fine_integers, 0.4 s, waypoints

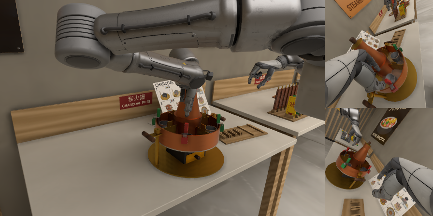R 535 -367 323, 24 33 -91, 51 75 41, 22, tips 14 24 134, 17 77 136, 7 47 80, -11 44 71. L 499 92 276, 0 0 -100, -65 76 -1, 21, tips 14 -24 134, 17 -77 136, 7 -47 80, -11 -44 71. Base. Camera -112 648 577, 77 -54 -34, -57 -82 3
53456,-36714,32319,8721,28168,6018,2151,1421,2416,13435,1651,7696,13567,684,4679,8008,-1075,4385,7138,49891,9164,27560,-10965,29428,-82,2141,1422,-2418,13423,1657,-7683,13571,677,-4674,8029,-1100,-4379,7145,0,0,0

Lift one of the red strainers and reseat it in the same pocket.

53479,-36724,32306,8726,28169,6018,2056,1442,2435,13415,1627,7696,13563,680,4692,8032,-1077,4384,7147,50096,9624,24616,-11025,29399,-45,1135,1526,-3593,13173,1758,-6510,13323,674,-4679,7889,-1104,-4408,7094,-69,27,2
